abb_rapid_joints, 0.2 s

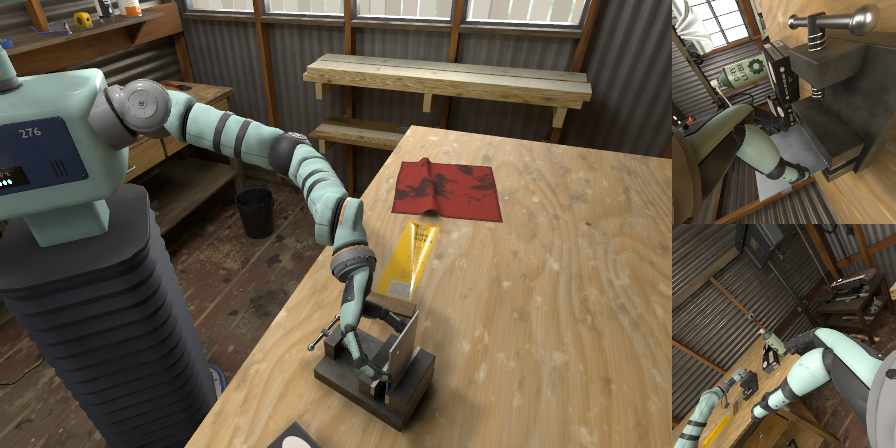R joints 47 66 -22 138 -135 54 -63, 394 -72 1393, 8 99 -13, 98 -10 -19, 81, tips 13 -10 103, 18 89 104, 3 90 105. L joints 36 64 -24 75 76 -34 -60, 636 485 1186, 71 49 -50, -58 82 -2, 60, tips 13 -4 105, 18 -73 106, 4 -80 105. Torso joints 424. Camera 926 305 1643, -76 28 -59, 37 93 -3
T_ROB_R: MoveAbsJ [47.3,66.2,-22.1,138.1,-135.1,54.3,-63.0], vmax, fine, tool0;
T_ROB_R: g_MoveTo 80.6;
T_ROB_R: Set_thumb [12.6,-10.3,103.3];
T_ROB_R: Set_index [17.8,89.0,104.3];
T_ROB_R: Set_middle [3.4,89.6,105.3];
T_ROB_L: MoveAbsJ [36.4,64.0,-23.9,75.0,76.2,-34.2,-59.6], vmax, fine, tool0;
T_ROB_L: g_MoveTo 59.6;
T_ROB_L: Set_thumb [12.8,-4.2,104.8];
T_ROB_L: Set_index [18.1,-72.9,105.8];
T_ROB_L: Set_middle [3.6,-79.8,105.0];
Set_torso [424.1];

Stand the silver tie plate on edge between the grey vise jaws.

T_ROB_L: MoveAbsJ [36.3,63.7,-24.0,74.5,76.2,-33.7,-60.1], vmax, fine, tool0;
T_ROB_L: g_MoveTo 44.6;
T_ROB_L: Set_thumb [13.1,-18.8,104.5];
T_ROB_L: Set_index [17.3,-64.6,105.6];
T_ROB_L: Set_middle [3.7,-74.0,105.0];
